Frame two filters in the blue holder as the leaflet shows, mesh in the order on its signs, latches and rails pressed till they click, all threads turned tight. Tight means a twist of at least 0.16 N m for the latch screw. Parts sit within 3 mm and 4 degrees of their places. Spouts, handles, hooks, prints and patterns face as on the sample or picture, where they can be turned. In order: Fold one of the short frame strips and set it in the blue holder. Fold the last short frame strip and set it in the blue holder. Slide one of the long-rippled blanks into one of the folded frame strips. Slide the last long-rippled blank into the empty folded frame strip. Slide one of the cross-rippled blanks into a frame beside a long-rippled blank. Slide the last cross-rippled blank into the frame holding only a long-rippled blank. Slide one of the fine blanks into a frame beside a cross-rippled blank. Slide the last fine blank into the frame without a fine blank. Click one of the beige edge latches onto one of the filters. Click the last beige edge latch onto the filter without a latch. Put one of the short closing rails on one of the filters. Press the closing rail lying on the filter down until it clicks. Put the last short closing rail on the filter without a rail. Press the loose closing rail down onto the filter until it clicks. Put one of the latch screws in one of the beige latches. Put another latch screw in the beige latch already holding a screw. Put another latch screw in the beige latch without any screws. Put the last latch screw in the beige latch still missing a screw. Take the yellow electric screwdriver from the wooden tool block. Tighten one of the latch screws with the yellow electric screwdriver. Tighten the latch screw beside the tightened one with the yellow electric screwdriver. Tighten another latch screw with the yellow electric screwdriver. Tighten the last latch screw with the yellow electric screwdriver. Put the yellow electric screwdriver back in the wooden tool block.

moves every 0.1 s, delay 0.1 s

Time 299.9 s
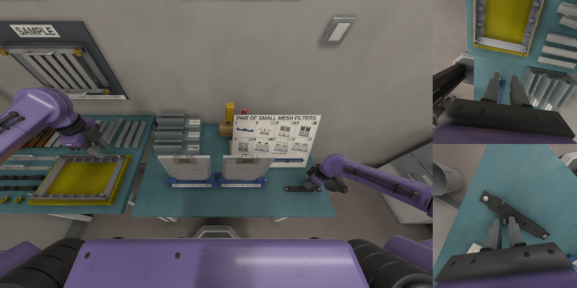C555 R615678313500600500429500430019e633571249 L397611320500600500500500600026e366570243 E500555

hold
R500500500
hold
R500500500500499501481
hold
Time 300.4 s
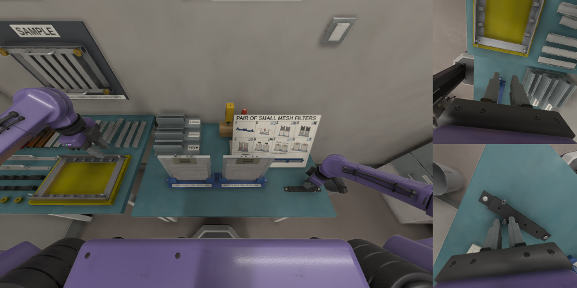C555 R615678313500600500429500430019e633571250 L397611320500600500500500600026e366570243 E500555

hold
R500500500500500500500
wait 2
R500490500
R500478500500501500500
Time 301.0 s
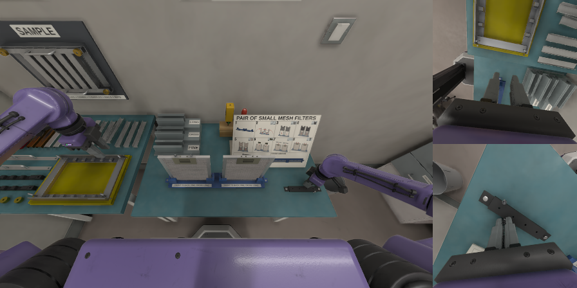C555 R615678313500600500429500429008e633571250 L397611320500600500500500600026e366570243 E500555

R500459500500504500500
R500444499500508500500
R500434499500510500500
R500430500500511500500
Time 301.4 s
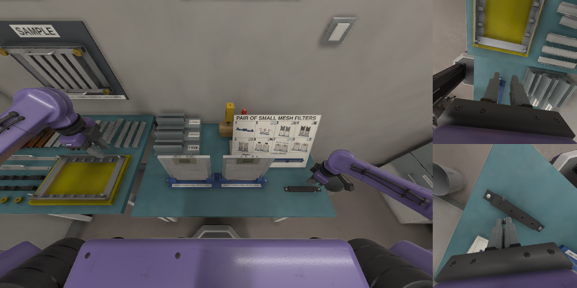C555 R615664313499600500426500433008e634579235 L397611320500600500500500600026e366570243 E500555

R500429500499511500500
R500428500499511500500
R497428500499511500500
R493429500499511500500
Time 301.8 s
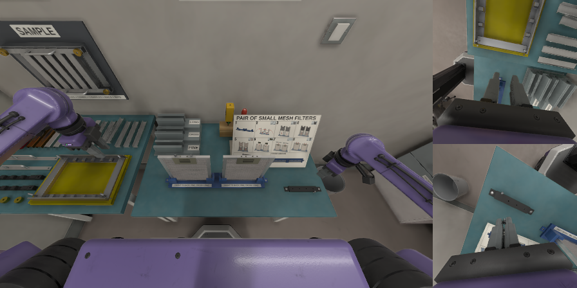C555 R615640313499600501418500443008e633581230 L397611320500600500500500600026e366570243 E500555

R481434501499511500500
R469440503499511500500
R454451504499511500500
R443461505500511500500
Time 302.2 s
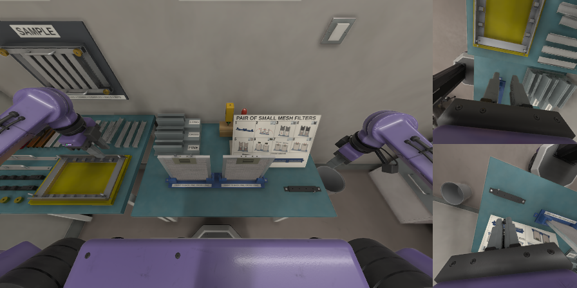C555 R608618314499600501411500454008e634576236 L397611320500600500500500600026e366570243 E500555

R435474505500511500500
R431483505500511500500
R429490505500511501500
R428494505500512501500
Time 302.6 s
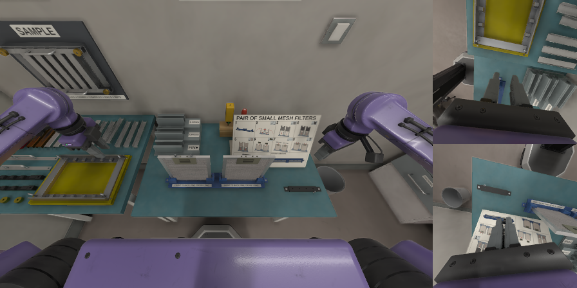C555 R590610315500600501406501465008e634568245 L397611320500600500500500600026e366570243 E500555

R427497505500512501500
R427498505500511501500
R427498506500511501500e469462552
R427498506500511502500e463467552
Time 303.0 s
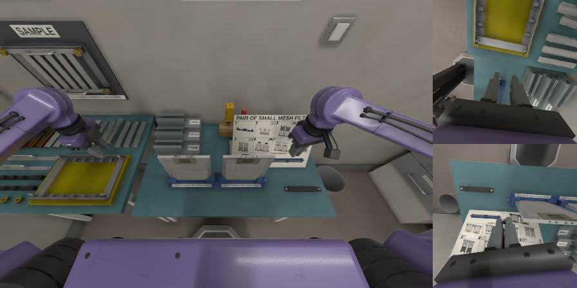C555 R566608317501600500403501478008e628554261 L397611320500600500500500600026e366570243 E500555

R427499506500511502500e457469551
R427501506500511502500e452472548
R428505505500511501500e448476546
R432508505501511501500e446482541
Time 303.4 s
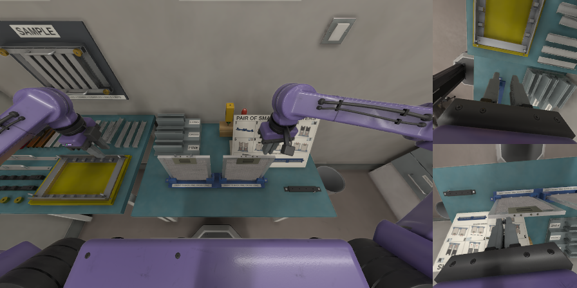C555 R543608319501600500400501490008e615543278 L397611320500600500500500600026e366570243 E500555

R451508503501508501500
R473506502
R491506500
R499507500
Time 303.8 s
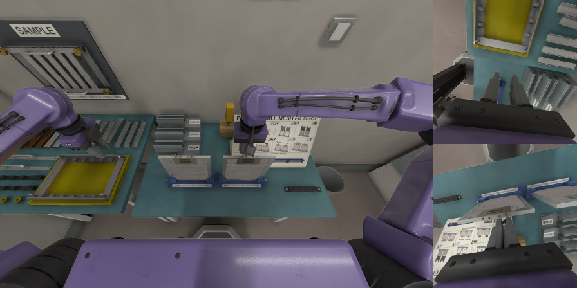C555 R525610320501600501400501500008e601538288 L397611320500600500500500600026e367570243 E500555

R500509500
R499508500
R499506500
hold
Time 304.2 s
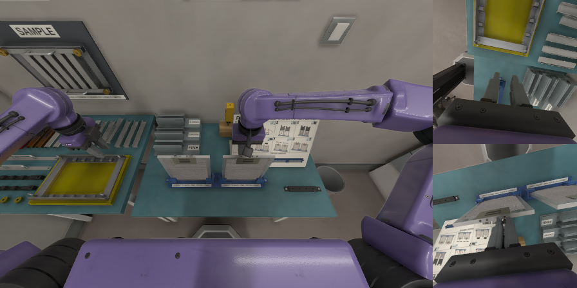C555 R524612321500600501400500501008e600539290 L397611320500600500500500600026e366570243 E500555

hold
hold
hold
hold
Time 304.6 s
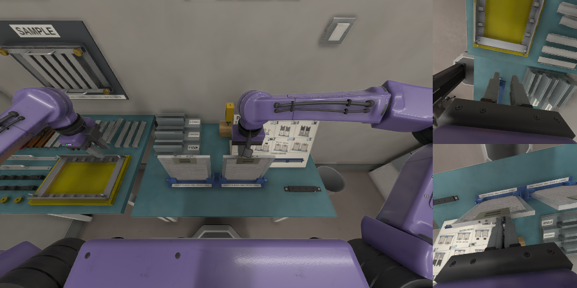C555 R524613321500600501400500500008e600539290 L397611320500600500500500600026e366570243 E500555

R500502500
R501505500
R501506500
R501507500
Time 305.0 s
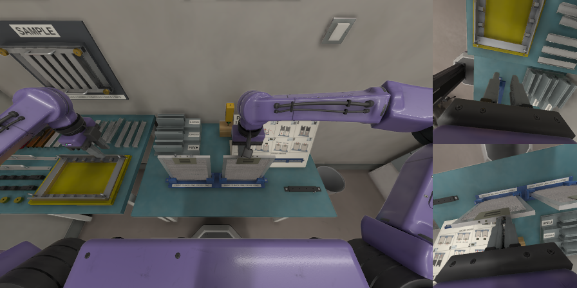C555 R524614321500600501400500500008e600539290 L397611320500600500500500600026e366570243 E500555

R500506500
R500506499
R500504499
hold
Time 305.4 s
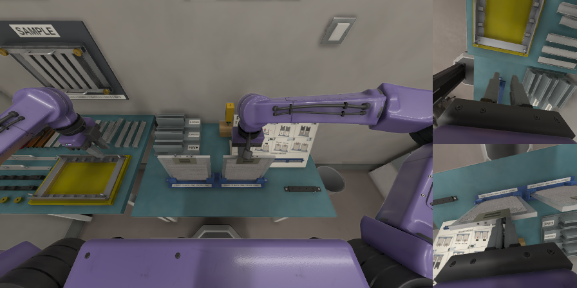C555 R524616321500600501400500500008e600540290 L397611320500600500500500600026e366570243 E500555

hold
hold
R500500501500500500510
R500500501500500500507
hold
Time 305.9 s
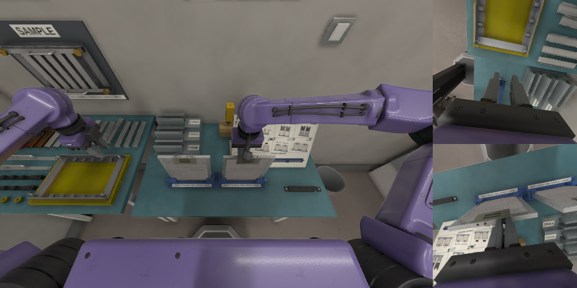C555 R524616321500600501400500500016e600540290 L397611320500600500500500600026e366570243 E500555

hold
hold
hold
R500491499
R504482499e506496494
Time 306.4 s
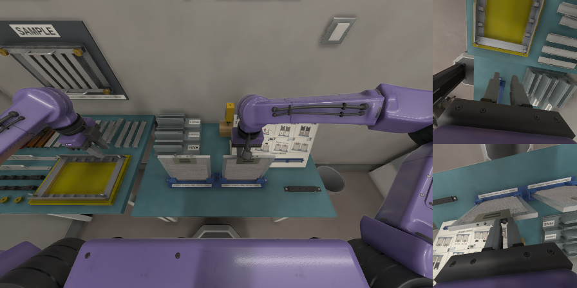C555 R524616321500600501400500500015e600540290 L397611320500600500500500600026e366570243 E500555

R522479496e522499482
R543484493e539506470
R561492490e550514459
R569498489e552523454
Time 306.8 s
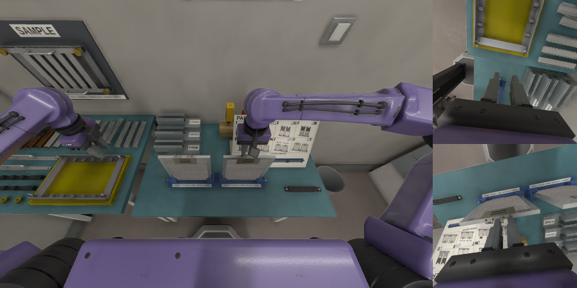C555 R533610319500600501400500500015e611541282 L397611320500600500500500600026e367570243 E500555

R571502488499500500500
R570504489499500500504
R569505489
R569506488
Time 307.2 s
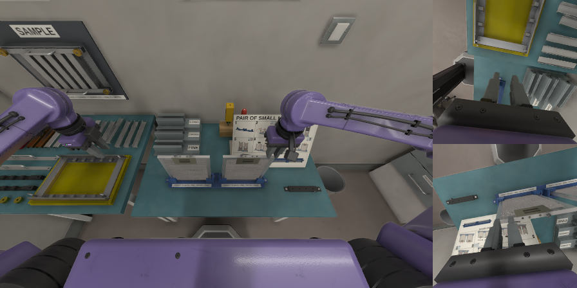C555 R556611316499600501400499500019e626551264 L397611320500600500500500600026e366570243 E500555

R570506488
R570506488
R570506488
R570507488
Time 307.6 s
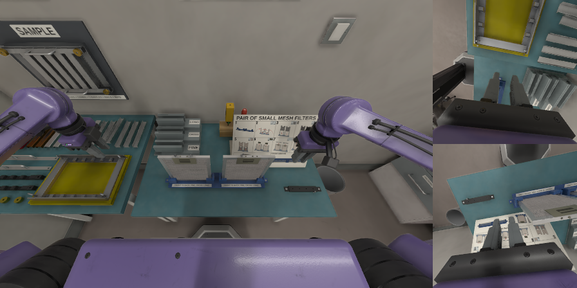C555 R576612312498600501400498500019e633563249 L397611320500600500500500600026e366570243 E500555

R570510488
R569515489
R566523489499500498500
R562532490
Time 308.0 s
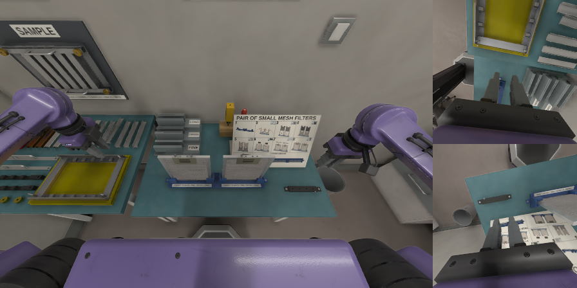C555 R599615308498600501400498500019e634579234 L397611320500600500500500600026e366570243 E500555

R553544491
R542554492
R528562495
R517567497
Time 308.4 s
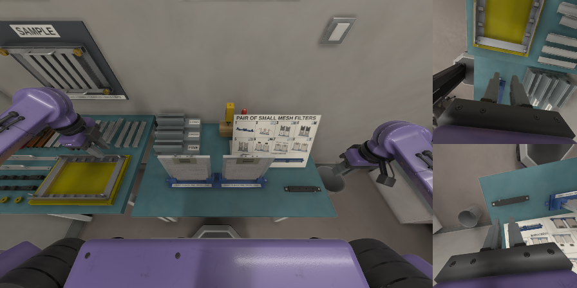C555 R617628305499600500400499500019e631590224 L397611320500600500500500600026e366570243 E500555

R508570499
R503571499e490522495
R501571499e490522498
R500569499e489524500
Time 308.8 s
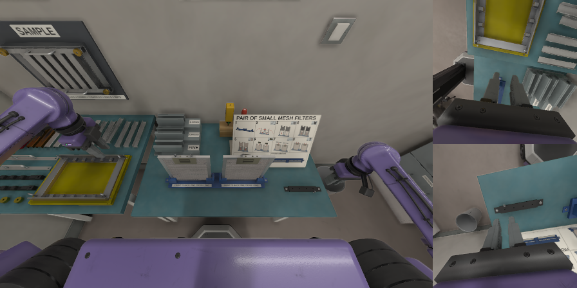C555 R622650305499600500400499500019e628597221 L397611320500600500500500600026e366570243 E500555

R500556500e491519502
R500540500e493514502
R500521500
R500509500
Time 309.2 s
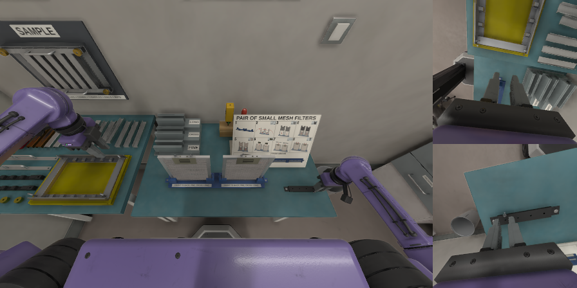C555 R622670305500600499400500500019e624604222 L397611320500600500500500600026e366570243 E500555

hold
hold
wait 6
R500505500
R500510501
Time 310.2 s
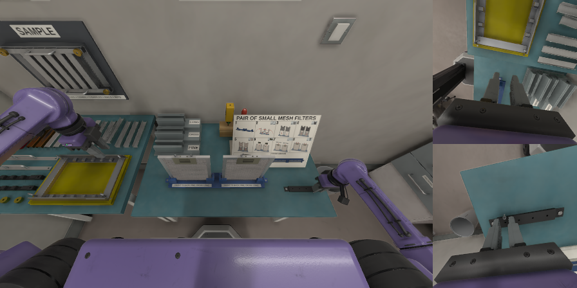C555 R622673305500600500400500500019e624604222 L397611320500600500500500600026e366570243 E500555

R500515501
R500516500e497507502
R500511500e497506501
Re497505500
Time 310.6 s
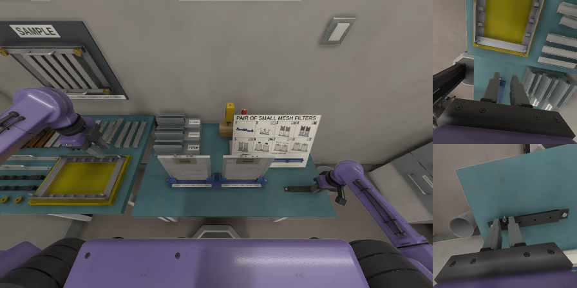C555 R622677305500600500400500500019e623606222 L397611320500600500500500600026e366570243 E500555

hold
hold
hold
R500500500500500500481
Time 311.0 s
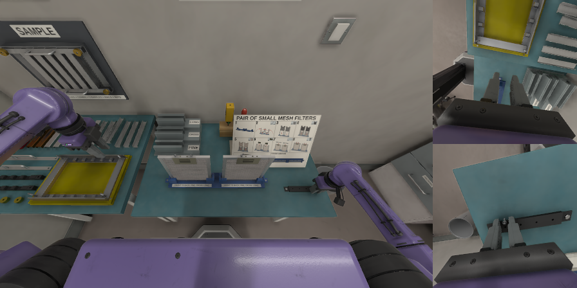C555 R622678305500600500400500500019e623607222 L397611320500600500500500600026e366570243 E500555

hold
hold
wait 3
R500490500
R500478500
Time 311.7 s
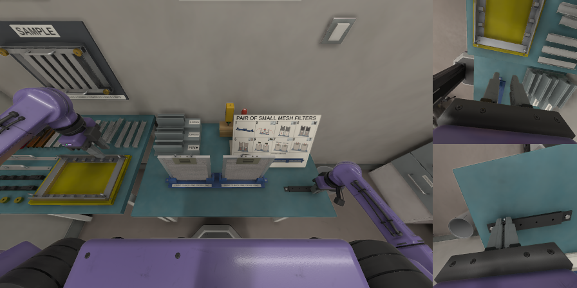C555 R622678305500600500400500500008e623607222 L397611320500600500500500600026e366570243 E500555

R501459500e508485497
R500444500e509482496
R500433500e509480497
R499429500e510478500
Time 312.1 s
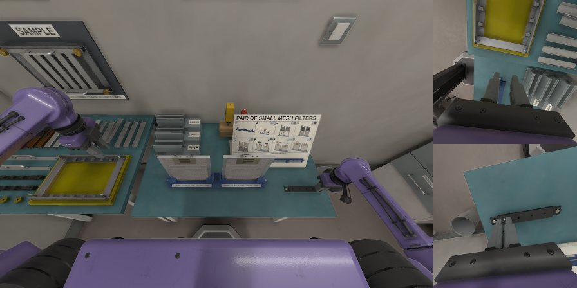C555 R622667305500600501400500500008e625602221 L397611320500600500500500600026e366570243 E500555

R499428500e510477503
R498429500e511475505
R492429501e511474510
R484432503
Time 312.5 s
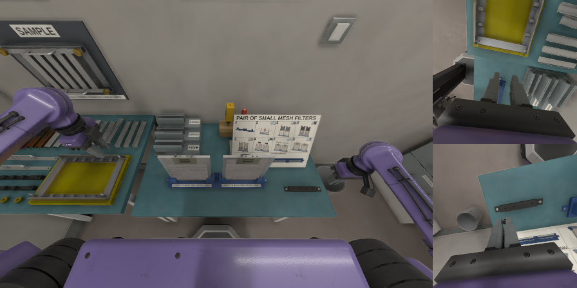C555 R621640305500600501400500501008e629593222 L397611320500600500500500600026e366570243 E500555

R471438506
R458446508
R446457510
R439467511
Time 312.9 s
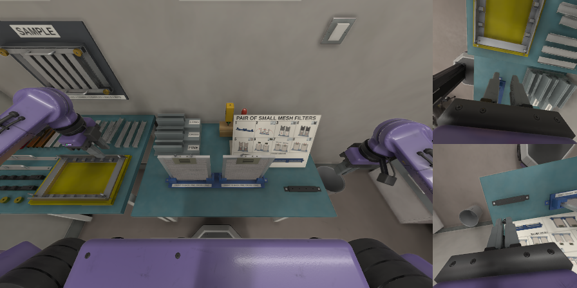C555 R612620307500600500400500500009e633582229 L397611320500600500500500600026e366570243 E500555

R434477512
R431484512
R429489513
R429492513
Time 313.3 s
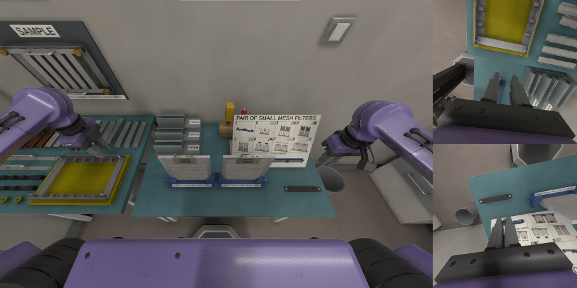C555 R590612311501600500400501500008e634569244 L397611320500600500500500600026e366570243 E500555

R428493513
R428494513
R428494513
R429495513
